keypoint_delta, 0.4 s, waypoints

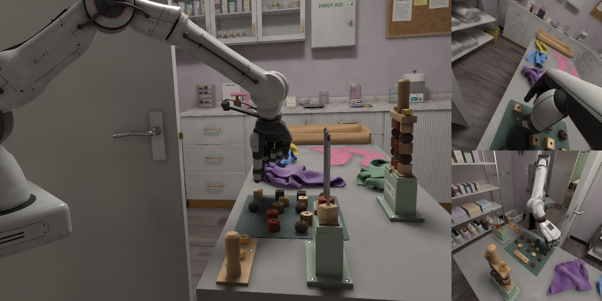R 86 303 1104, -14 99 2, 27 2 96, 20, tips 21 38 176, 22 96 178, 9 62 105, -14 57 94, -31 55 85. Base. Camera 1187, -1 20 98, 100 5 0

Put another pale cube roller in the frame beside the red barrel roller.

R498529513502500495501500505t500500500i499499500m500500500r500500499l500500500 B500500500
